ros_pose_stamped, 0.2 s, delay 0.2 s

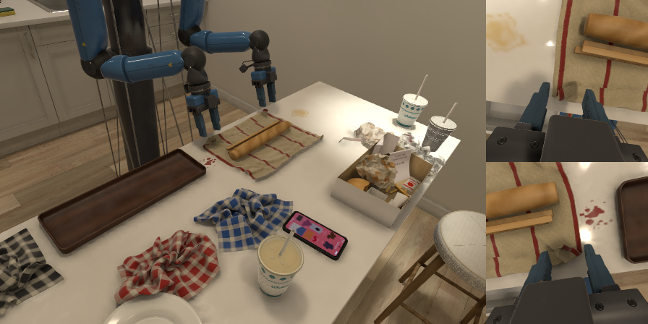R 413 -50 988, 35 1 -94, 0 -100 -1, 50. L 403 265 984, 35 0 -94, -1 -100 0, 50. Base. Camera 1043 -650 1560, -49 61 -63, 73 67 9
right_pose: {position: {x: 0.4131, y: -0.0497, z: 0.9884}, orientation: {x: -0.984, y: 0.003, z: -0.176, w: 0.003}}
right_gripper: {position: 0.0500}
left_pose: {position: {x: 0.4031, y: 0.2648, z: 0.9835}, orientation: {x: 0.984, y: -0.002, z: 0.177, w: 0.002}}
left_gripper: {position: 0.0497}
base: {forward: 0.0000, left: 0.0000, turn_left: 0.000}

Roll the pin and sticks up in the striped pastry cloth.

right_pose: {position: {x: 0.4146, y: -0.0488, z: 0.9855}, orientation: {x: -0.985, y: 0.002, z: -0.174, w: 0.001}}
left_pose: {position: {x: 0.4042, y: 0.2654, z: 0.9802}, orientation: {x: 0.984, y: -0.003, z: 0.177, w: 0.002}}
left_gripper: {position: 0.0527}
base: {forward: 0.0000, left: 0.0002, turn_left: 0.000}
